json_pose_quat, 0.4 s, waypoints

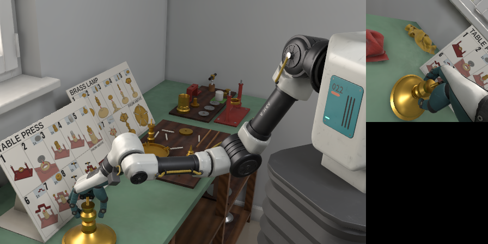R 491 -404 95, -1 -1 -100, 88 -48 0, 46, tips 15 16 124, 23 77 126, 6 77 125, -10 40 66, -21 39 58. Base. Camera 737 586 834, -42 -81 -41, -90 44 5
{"arm": {"position": [0.491, -0.404, 0.095], "rotation": [0.001, 0.861, 0.508, -0.004], "gripper": 0.046, "thumb": [0.015, 0.016, 0.124], "index": [0.023, 0.077, 0.126], "middle": [0.006, 0.077, 0.125], "ring": [-0.010, 0.040, 0.066], "little": [-0.021, 0.039, 0.058]}, "base": [0.000, 0.000, 0.000]}

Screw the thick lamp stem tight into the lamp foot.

{"arm": {"position": [0.492, -0.404, 0.095], "rotation": [-0.001, 0.607, 0.795, -0.001], "gripper": 0.045, "index": [0.023, 0.077, 0.125], "middle": [0.006, 0.076, 0.125], "little": [-0.021, 0.039, 0.059]}}
